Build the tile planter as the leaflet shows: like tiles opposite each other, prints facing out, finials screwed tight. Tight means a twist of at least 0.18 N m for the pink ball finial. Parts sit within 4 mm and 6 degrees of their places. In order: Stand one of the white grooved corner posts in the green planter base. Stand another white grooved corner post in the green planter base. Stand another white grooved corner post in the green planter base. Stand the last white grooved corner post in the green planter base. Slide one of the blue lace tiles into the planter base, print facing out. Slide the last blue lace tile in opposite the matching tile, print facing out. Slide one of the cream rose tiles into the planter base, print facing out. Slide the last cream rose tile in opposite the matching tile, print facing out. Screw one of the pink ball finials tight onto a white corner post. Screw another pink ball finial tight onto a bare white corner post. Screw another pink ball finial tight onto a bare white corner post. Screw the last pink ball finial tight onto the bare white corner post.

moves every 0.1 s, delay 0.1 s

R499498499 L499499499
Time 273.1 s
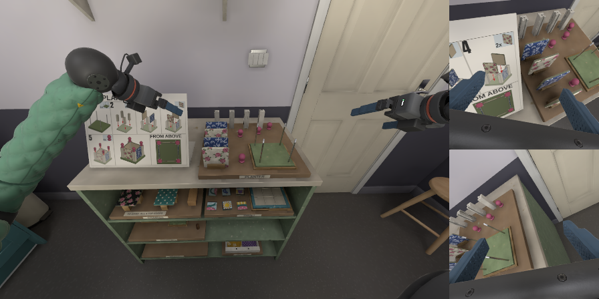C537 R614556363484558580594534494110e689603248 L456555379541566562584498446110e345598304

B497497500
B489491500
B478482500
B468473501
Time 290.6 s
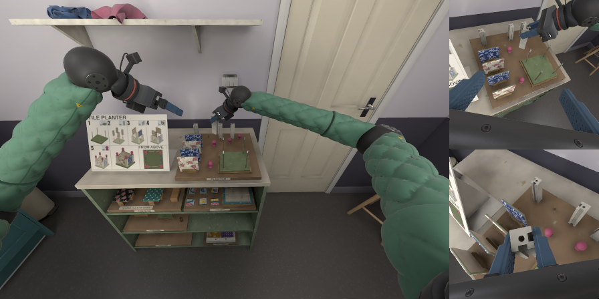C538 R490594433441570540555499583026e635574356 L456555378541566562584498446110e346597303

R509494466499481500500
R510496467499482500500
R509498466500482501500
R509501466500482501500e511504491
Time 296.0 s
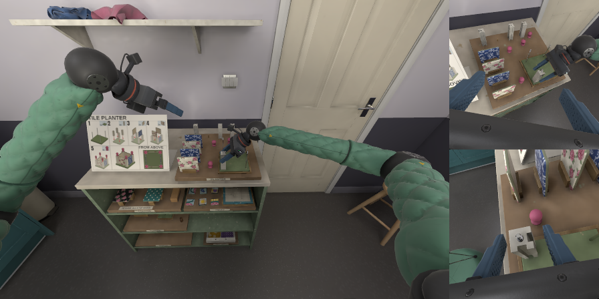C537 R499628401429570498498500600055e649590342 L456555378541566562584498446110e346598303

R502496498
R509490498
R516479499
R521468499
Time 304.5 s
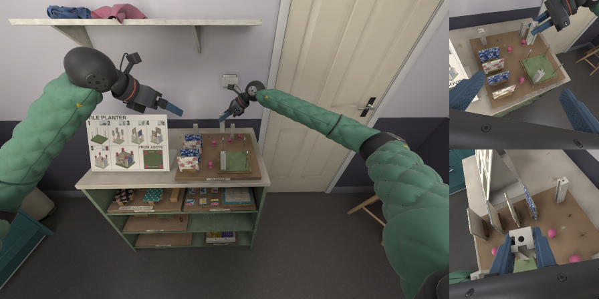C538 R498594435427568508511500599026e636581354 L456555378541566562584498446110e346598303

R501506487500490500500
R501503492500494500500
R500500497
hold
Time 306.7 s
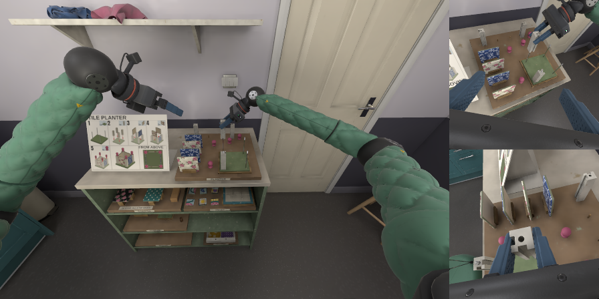C538 R498600430427568499498500600026e636585353 L456555378541566562584498446110e346597303

R499503499
R499502499
R500500498
R500499498
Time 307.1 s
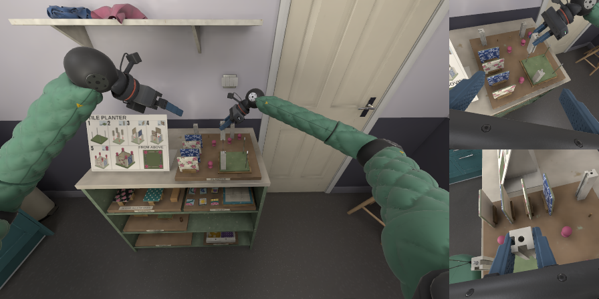C538 R498602430427568498498500600026e636586353 L456555378541566562584498446110e346597303

hold
hold
R499505499
R499514499
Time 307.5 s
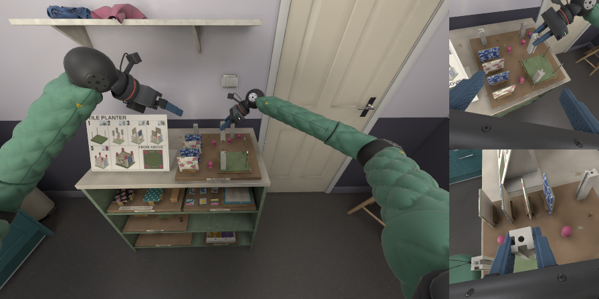C537 R498605430427568498498500600026e636586353 L456555378541566562584498446110e346598303

R500524499
R500531499e494513500
R499534499
R500532499
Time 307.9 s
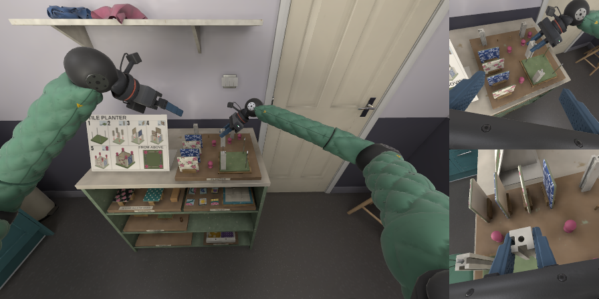C538 R498617430427568498498500600026e636591351 L456555378541566562584498446110e346598303

R500527498
R499519498
R499513499
R500508499
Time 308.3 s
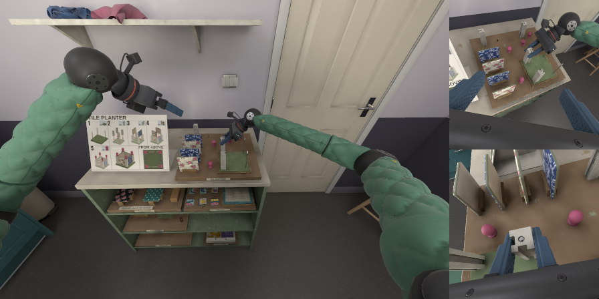C538 R498627430427568498498500600026e636596350 L456555378541566562584498446110e346598303

R500503499
hold
hold
Re495496505
Re497486507
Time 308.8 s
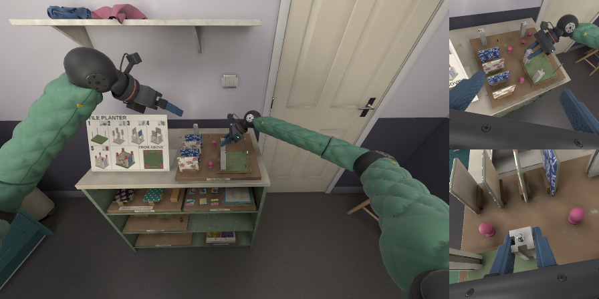C537 R498628430427568499498500600026e636595350 L456555378541566562584498446110e346598303

Re497480509
Re497478509
Re496479509
Re496477509
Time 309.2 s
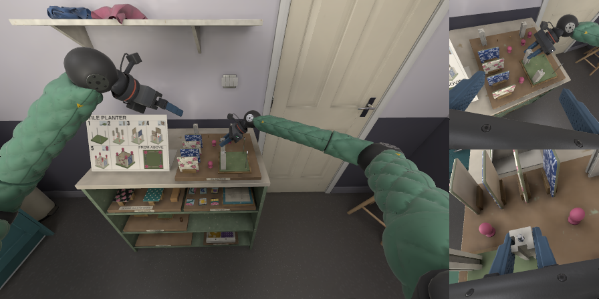C537 R498628430427568498498500600026e637585352 L456555378541566562584498446110e346598303

Re495477509
Re494480508
Re493481508
Re493481508
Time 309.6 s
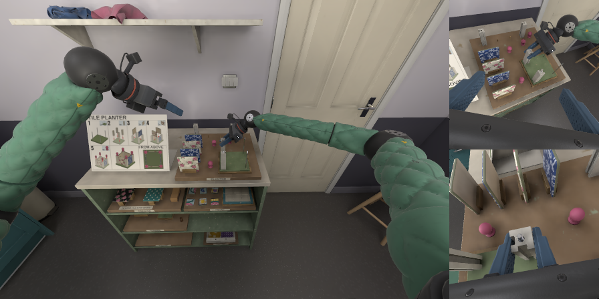C537 R498628430426568498498500600026e638574354 L456555378541566562584498446110e346598303

hold
hold
hold
R500499498500500499528
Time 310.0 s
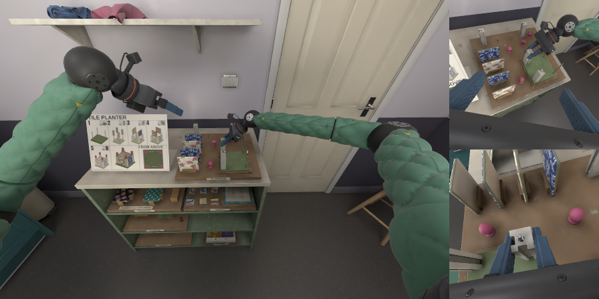C537 R498628430427568498498500600026e638570355 L456555378541566562584498446110e346597303

hold
hold
R499498499
hold
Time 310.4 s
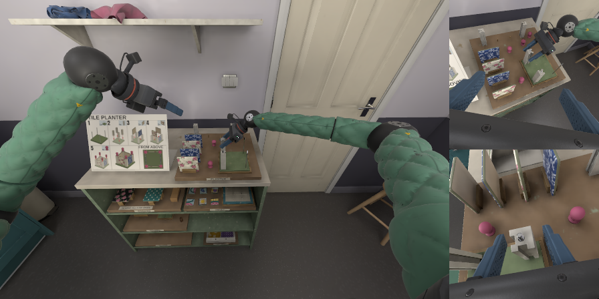C538 R498628430427568498498500600054e638570355 L456555378541566562584498446110e346597303

R504494499
R510488499
R517477499
R523466499
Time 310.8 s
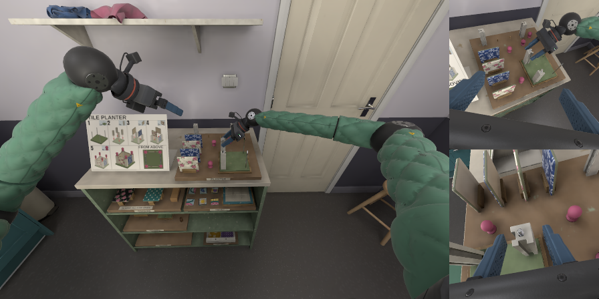C538 R502623430427569498498500600054e641568352 L456555378541566562584498446110e346597303

R512461506e499487502
R492465516e480489515
R474474526500499500500e463495526
R466487534e453501530
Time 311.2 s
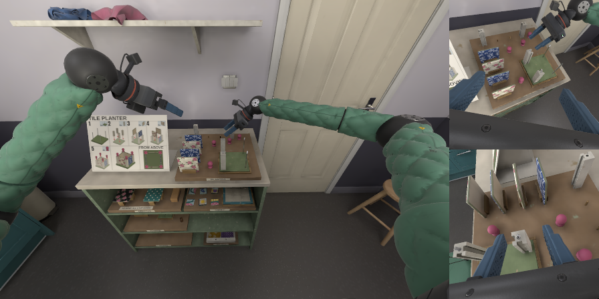C537 R501609438427568498497500600054e637563356 L456555378541566562584498446110e345598303

R462494538e448505530
R462496538e444507529
R464501536e442509527
R464504536e440510524
